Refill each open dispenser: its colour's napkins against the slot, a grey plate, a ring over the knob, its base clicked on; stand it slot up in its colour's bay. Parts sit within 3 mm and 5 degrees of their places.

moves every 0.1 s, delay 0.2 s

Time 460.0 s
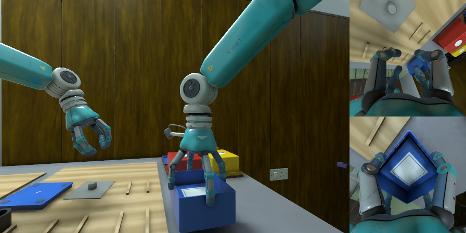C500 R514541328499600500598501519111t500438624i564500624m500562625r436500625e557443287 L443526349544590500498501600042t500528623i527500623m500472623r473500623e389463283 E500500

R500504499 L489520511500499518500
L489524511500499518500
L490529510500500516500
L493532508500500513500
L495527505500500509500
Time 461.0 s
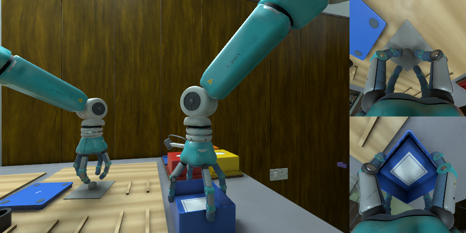C500 R513547328499600500598501519111t500438624i564500624m500562625r436500625e557447289 L434550357501600500498500600042t500528623i528500623m500472623r473500623e408470295 E500500

Ri457501499m499459498r543501499
Ri457501499m499459498r543501499
Ri457501499m499459498r543501499
Rt500512502i478501503m499479502r522501503 L500499499
R500498499500500500500t500501500i500500501m500500501r500500501 L499501500500500501500
Rt500499500i501500500m500501500r499500500 L498504500
Rt500497500i502500500m500502500r498500500 L498508499500500501500
Rt500497500i503500500m500503500r498500500 L499510499
Rt500493500i504500500m500505500r497500500 L500510500501500501500
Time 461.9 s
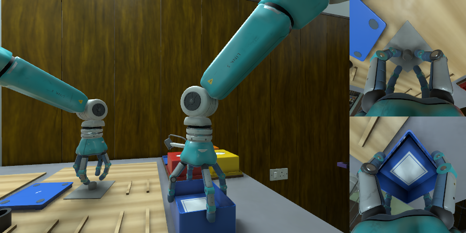C500 R513547327498600500598502519115t500436624i566500624m500565625r434500624e557447289 L434551357500600500498500600042t500528623i528500623m500472623r473500623e408471295 E500500

R500497499t500493499i504500499m500505499r496500499 L500508500
R500493499i503500499m500504499 L500504499
R501483499m500503499r497500499 L499501499t500493500i491500500m500508500r509500500
R502472499 Lt500489500i488500500m500512500r512500500
R508467502i501500500 Lt500489501i488500500m500512500r513500500
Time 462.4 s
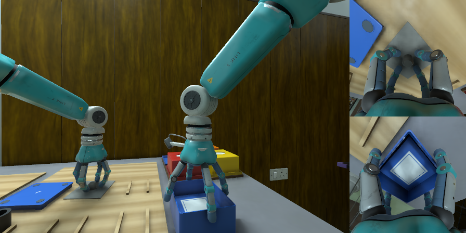C500 R513546327499600500598501519126t500428624i571500624m500570624r429500624e557447289 L433556357498600500498500600042t500528623i528500623m500472623r473500623e409473295 E500500

R517468506 Lt500489501i492500500m500511500r506500500
R527476510 Lt500495500i494500499m500506499r506500499
R536488512e531500501 Lt500496497i492500496m500507496r508500496
R542496512e535504502 Lt500489492i482500489m500518489r519500489
R545498509e539506501 Lt500482488i474500482m500526482r527500482
